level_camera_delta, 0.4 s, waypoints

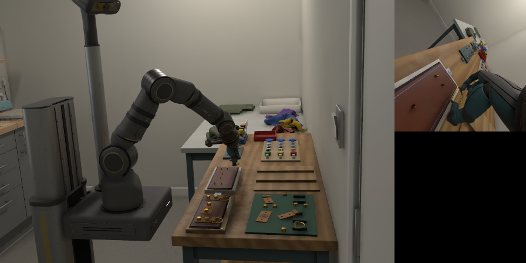R 120 507 1658, 19 98 -3, 19 0 98, 20, tips 14 16 91, 14 60 91, 5 38 53. Base. Camera 546, -1 22 98, 100 6 0

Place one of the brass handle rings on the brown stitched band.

R497508505500500500485t500503499i501495499m500500500 B500500500
